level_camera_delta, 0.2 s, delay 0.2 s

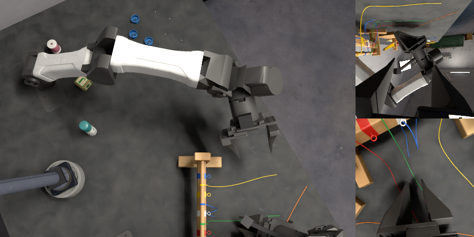R 163 936 -73, -47 87 18, 28 -5 96, 25. L 181 841 104, 26 40 -88, 95 -25 16, 75. Camera 985, 0 98 21, 100 0 0

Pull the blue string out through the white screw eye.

R507447492497497477500 L500500500
